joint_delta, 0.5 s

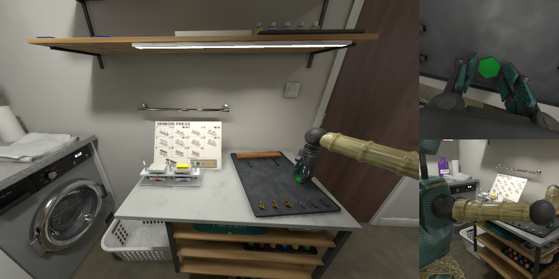R joints 142 79 38 102 -81 -88 -65, 637 -609 44, 1 0 -100, 99 -10 1, 52. Torso joints 458. Base. Camera 141 -18 539, 89 -16 -43, -18 -98 0

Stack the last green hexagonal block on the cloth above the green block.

R490501491502492518501500 B500500500
